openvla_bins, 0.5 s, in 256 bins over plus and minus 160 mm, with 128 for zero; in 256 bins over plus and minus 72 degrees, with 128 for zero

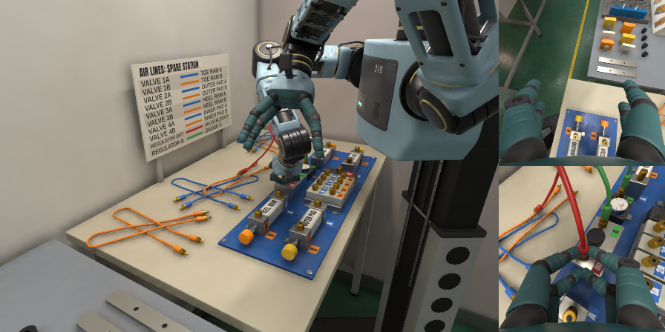R 105 30 943, -1 38 92, 100 3 0, 7, tips 18 -9 130, 19 14 130, -19 4 130, -19 -5 130. L 56 -40 538, -21 95 -24, -94 -13 32, 112, tips 19 66 131, 19 -66 131, -19 -66 131, -19 66 131. Base. Camera 495, -2 -92 -40

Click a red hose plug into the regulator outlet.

128 134 130 128 128 128 0 128 128 128 126 129 129 128 128 128 128 128 128 128 128 128 128 128 128 255 128 128 128 128 128 128 128 128 128 128 128 128 128 128 128
